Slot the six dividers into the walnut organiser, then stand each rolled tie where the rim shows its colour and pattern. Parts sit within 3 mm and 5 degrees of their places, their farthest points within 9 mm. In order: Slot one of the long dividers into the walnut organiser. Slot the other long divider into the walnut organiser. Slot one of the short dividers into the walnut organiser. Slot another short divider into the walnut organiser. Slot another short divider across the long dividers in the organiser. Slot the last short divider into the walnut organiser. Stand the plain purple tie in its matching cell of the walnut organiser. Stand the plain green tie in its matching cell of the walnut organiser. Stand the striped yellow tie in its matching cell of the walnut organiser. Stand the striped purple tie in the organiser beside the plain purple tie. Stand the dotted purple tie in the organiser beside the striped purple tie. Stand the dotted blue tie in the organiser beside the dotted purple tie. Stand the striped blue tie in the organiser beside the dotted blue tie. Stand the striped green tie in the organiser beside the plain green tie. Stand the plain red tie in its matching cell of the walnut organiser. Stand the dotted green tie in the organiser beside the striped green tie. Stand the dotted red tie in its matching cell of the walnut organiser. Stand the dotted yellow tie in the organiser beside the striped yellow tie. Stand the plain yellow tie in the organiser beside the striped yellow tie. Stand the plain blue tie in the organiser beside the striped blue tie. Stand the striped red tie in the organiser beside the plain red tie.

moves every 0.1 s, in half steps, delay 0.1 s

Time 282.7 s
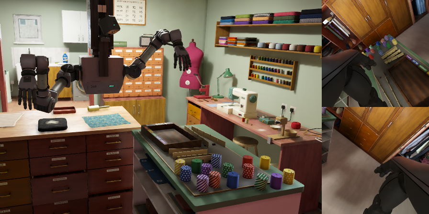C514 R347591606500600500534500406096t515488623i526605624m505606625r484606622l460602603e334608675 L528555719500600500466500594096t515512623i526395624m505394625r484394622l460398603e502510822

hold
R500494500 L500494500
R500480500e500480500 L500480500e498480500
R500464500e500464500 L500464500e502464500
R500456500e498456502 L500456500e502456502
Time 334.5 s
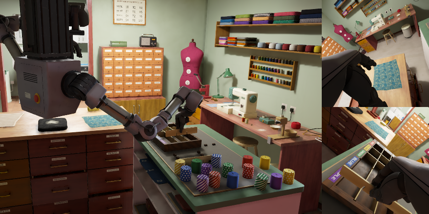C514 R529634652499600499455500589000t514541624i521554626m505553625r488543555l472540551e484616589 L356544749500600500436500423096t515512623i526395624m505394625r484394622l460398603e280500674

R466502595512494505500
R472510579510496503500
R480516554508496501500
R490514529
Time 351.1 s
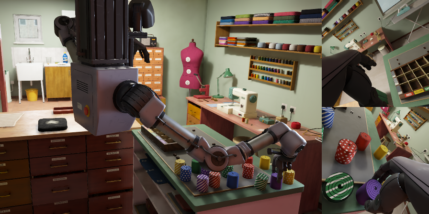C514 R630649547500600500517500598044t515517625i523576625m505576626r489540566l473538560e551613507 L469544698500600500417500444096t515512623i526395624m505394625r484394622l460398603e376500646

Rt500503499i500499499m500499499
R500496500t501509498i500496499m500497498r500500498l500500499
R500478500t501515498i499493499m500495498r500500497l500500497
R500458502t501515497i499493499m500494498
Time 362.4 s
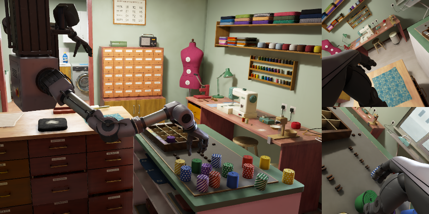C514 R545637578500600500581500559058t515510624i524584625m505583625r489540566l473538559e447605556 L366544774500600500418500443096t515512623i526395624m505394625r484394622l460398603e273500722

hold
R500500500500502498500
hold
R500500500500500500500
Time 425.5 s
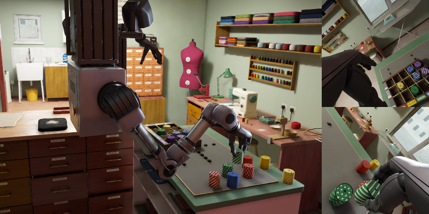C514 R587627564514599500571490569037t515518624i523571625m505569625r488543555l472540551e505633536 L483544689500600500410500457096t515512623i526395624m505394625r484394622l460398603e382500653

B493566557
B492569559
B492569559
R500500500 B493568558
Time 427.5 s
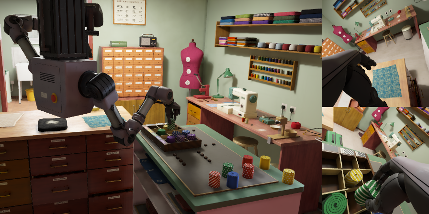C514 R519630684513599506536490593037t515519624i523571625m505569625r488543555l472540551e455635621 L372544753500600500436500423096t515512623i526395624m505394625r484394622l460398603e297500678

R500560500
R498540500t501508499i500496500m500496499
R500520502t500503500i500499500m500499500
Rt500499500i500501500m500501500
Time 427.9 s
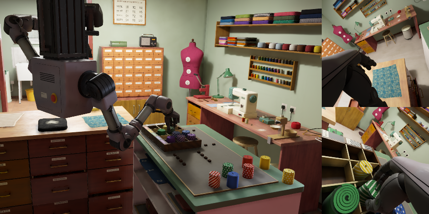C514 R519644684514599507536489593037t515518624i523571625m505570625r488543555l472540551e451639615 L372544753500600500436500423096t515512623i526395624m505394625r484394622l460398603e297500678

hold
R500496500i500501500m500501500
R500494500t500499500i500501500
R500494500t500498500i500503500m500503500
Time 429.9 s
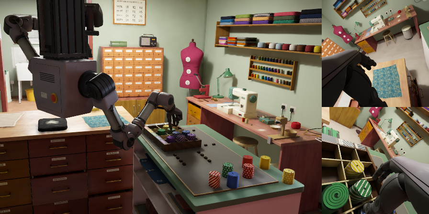C514 R524637679513599506541490590058t515510625i524583625m505584626r489540566l473538559e456638616 L372544753500600500436500423096t515512623i526395624m505394625r484394622l460398603e297500678

R574496424500524504500
R574500422500526504500
R574500424500526504500
R576500421500528504500
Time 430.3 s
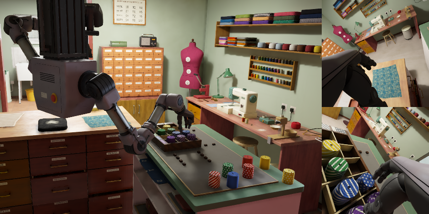C514 R539636663511599503557491582058t515510625i524583625m505584626r489540566l473538559e472638599 L372544753500600500436500423096t515512623i526395624m505394625r484394622l460398603e297500678

R576498423500528504500
R574500424500528502500
R574498424500528502500
R572500424500528504500
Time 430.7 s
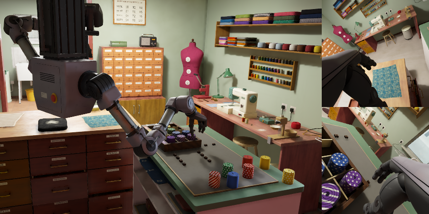C514 R555636646509600502572492569058t515510625i524583625m505584626r489540566l473538559e485633581 L372544753500600500436500423096t515512623i526395624m505394625r484394622l460398603e297500678

R574500424500528504500
R576500423500528502500
R574500424500528502500
R574500424500528504500
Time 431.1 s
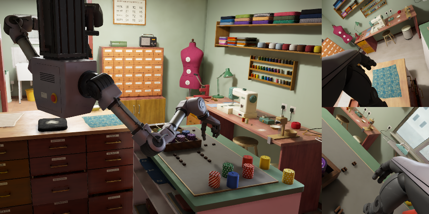C514 R571636630506600500585494552058t515510625i524583625m505584626r489540566l473538559e494624566 L372544753500600500436500423096t515512623i526395624m505394625r484394622l460398603e297500678

R574498422500528504500
R576498421500528502500
R576500421500528502500
R576500423500526502500
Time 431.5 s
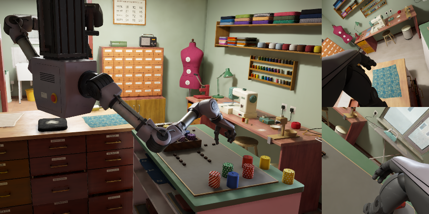C514 R586635614503600500594497534058t515510625i524583625m505584626r489540566l473538559e500615558 L372544753500600500436500423096t515512623i526395624m505394625r484394622l460398603e297500678

R574498424500526502500
R576500423500524502500
R572502428500522502500
R559508439498518502500
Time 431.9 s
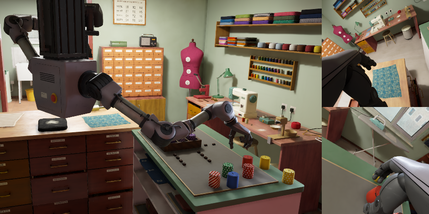C514 R602635598501600500599499517058t515510625i524583625m505584626r489540566l473538559e505609559 L372544753500600500436500423096t515512623i526395624m505394625r484394622l460398603e297500678

R542514456498514500500
R520514480
hold
hold
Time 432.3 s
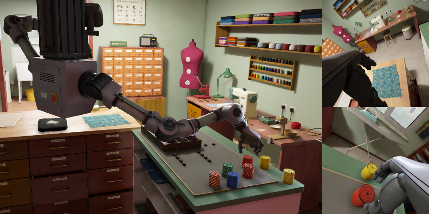C514 R610637590500600500600500509058t515510625i524583625m505584626r489540566l473538559e508605565 L372544753500600500436500423096t515512623i526395624m505394625r484394622l460398603e297500678

hold
R500500500
R500502500
R500518502
R502536504t500501500i500498500m500498500
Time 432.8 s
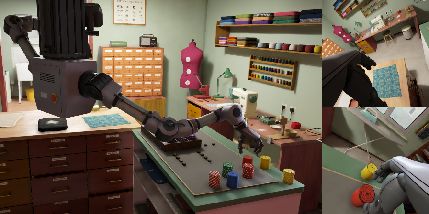C514 R610638590500600500600500509058t515510625i524583625m505584626r489540566l473538559e508605565 L372544753500600500436500423096t515512623i526395624m505394625r484394622l460398603e297500678

R500546502t500505500i500495500m500495500
R500542502m500495500
R500528500500502500500t500504500i500495500m500495500
R502512500t500504500i500495500m500494500
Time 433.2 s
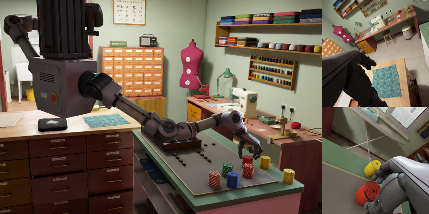C514 R610645590500600499600500509053t515512625i523580625m505581626r489540566l473538559e507608566 L372544753500600500436500423096t515512623i526395624m505394625r484394622l460398603e297500678

R502502500t500504500i500495500m500494500
Rt500504500i499495500m500494500
Rt500499500i500499500m500494500
Rt501504499i500498499m500498499
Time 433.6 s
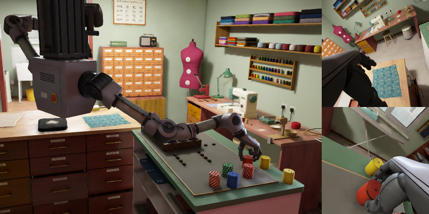C514 R610647590500600499600500508043t515516625i523575626m505574626r489540566l473538559e507608567 L372544753500600500436500423096t515512623i526395624m505394625r484394622l460398603e297500678

R498496500t501511498i500496499m500497498r500500498l500500498
R498474500t501517497i500494499m500496498r500500497
R498446502500498500500i499493499m500494498l500500497
R491420511500490500500i499492499m500493498r500500497
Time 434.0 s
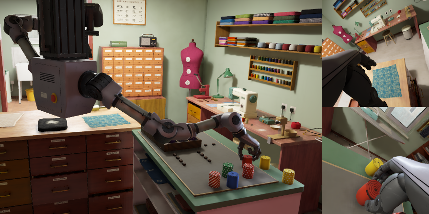C514 R610646590500600500600500508040t515518624i523574625m505573625r489540564l473538558e507608566 L372544753500600500436500423096t515512623i526395624m505394625r484394622l460398603e297500678

R474412524500482500500i499491499m500492498r500500497l500500498
R450434544500478502500l500500498
R431460562500474502500r500500497l500500498
R420484573502472502500
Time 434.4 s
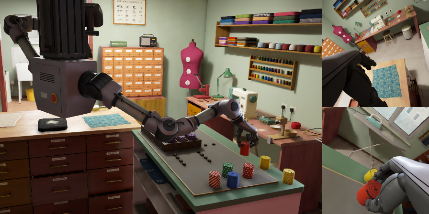C514 R606631594501600499599499516038t515519624i523572625m505571625r489540561l473538556e508605560 L372544753500600500436500423096t515512623i526395624m505394625r484394622l460398603e297500678

R418496575502470500500t501514498i500494499r500501497l500501498
R416500577500470500500
R418502575500470502500
R420500573502468502500r500501499l500501498
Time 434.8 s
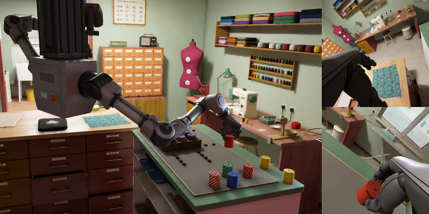C514 R588628611501600499592499538037t515519624i523572625m505571625r488541557l473539553e504608554 L372544753500600500436500423096t515512623i526395624m505394625r484394622l460398603e297500678

R420500573502468502500
R416500577500468502500
R418500577500470502500r500501499l500501499
R418500577500470502500
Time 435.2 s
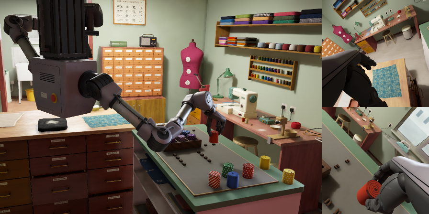C514 R573627624501600500583499555036t515520624i523572625m505571625r488542557l472540551e500615558 L372544753500600500436500423096t515512623i526395624m505394625r484394622l460398603e297500678

R420500575500470502500
R418500577500472502500
R422500571502476500500
R431498562502480500500
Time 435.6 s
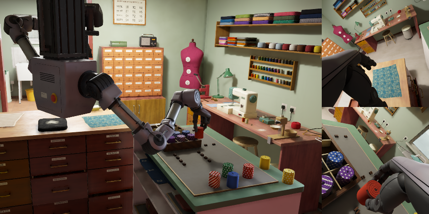C514 R554627642500600500568500574036t515520624i523572625m505571625r488543556l472541550e494625572 L372544753500600500436500423096t515512623i526395624m505394625r484394622l460398603e297500677

R448500547500484500500
R474498526
R491500511
R500500502500500502500
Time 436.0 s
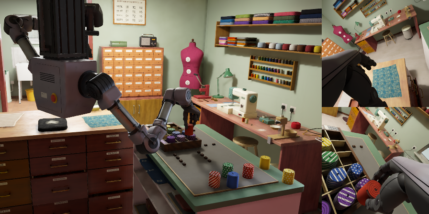C514 R542627652501600500559499581036t515520624i523572625m505571625r488543556l472541550e487631585 L372544753500600500436500423096t515512623i526395624m505394625r484394622l460398603e297500678

hold
hold
hold
B499508508
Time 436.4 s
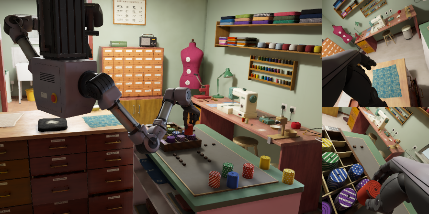C514 R542627652500600500559499581036t515520624i523572625m505571625r488543556l472541550e487631585 L372544753500600500436500423096t515512623i526395624m505394625r484394622l460398603e297500678

B497522521
B495538536
B493550547
B491556552
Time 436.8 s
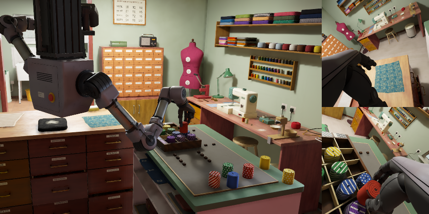C514 R533627665500600501554499584036t515520624i523572625m505571625r488543556l472541550e481631595 L357544756500600500440500420096t515512623i526395624m505394625r484394622l460398603e286500677

R498500498 B491557554
B492552550
B494541540
B496528527
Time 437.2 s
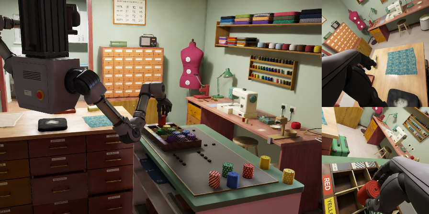C514 R502628698500600500541500591036t515520624i523572625m505571625r488543556l472541550e462631621 L315544762500600500453500412096t515512623i526395624m505394625r484394622l460398603e256500673

B498513512
hold
hold
hold
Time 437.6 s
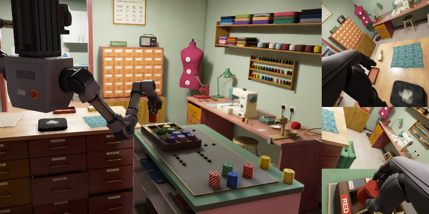C514 R491627707500600500537500593036t515520624i523572625m505571625r488543556l472541550e454631629 L301544762500600500458500409096t515512623i526395624m505394625r484394622l460398603e246500670

hold
hold
R502522502502500504500
R504546502502500506500
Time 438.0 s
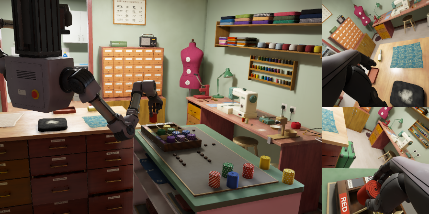C514 R491627707500600501537499593036t515520624i523572625m505571625r488543556l472541550e455631628 L301544762500600500457500410096t515512623i526395624m505394625r484394622l460398603e247500670

R504568502
R502574502500500502500
R500562500i500493498m500495499
R500540500t500509498i500495498m500496499
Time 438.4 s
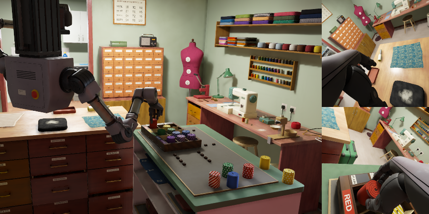C514 R492640708497600501537500593036t515520624i523572625m505571625r488543556l472541550e452634624 L301544762500600500457500410096t515512623i526395624m505394625r484394622l460398603e247500670

R500518500t500503500i500498500m500499500
R500508500t500499500i500500501m500500499
Ri500501501m500501500
R502498500i500501500
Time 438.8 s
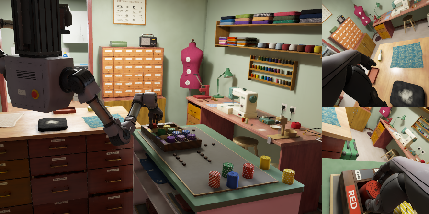C514 R491645708497600501537500593038t514519624i523572625m505571625r488543556l472541550e450635622 L301544762500600500457500410096t515512623i526395624m505394625r484394622l460398603e247500670

R500496500t501500500i500501500m500501500
R500496500t500498500i500503500m500503500
Rt500494500i501508500m500508500r500499503l500499502
Rt500490500i501510499m500510500r500499505l501498505
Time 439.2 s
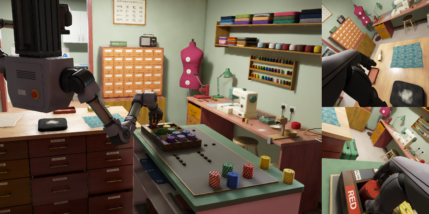C514 R492645708497600501537500593042t515517624i523575626m505574625r488543556l472541550e450635622 L301544762500600500457500410096t515512623i526395624m505394625r484394622l460398603e247500670

Rt500494500i501507499r500499505l501498506
Rt500498500r500499506l501498506
R502496500r500499505l500499504
R504474498500498500500r500499504
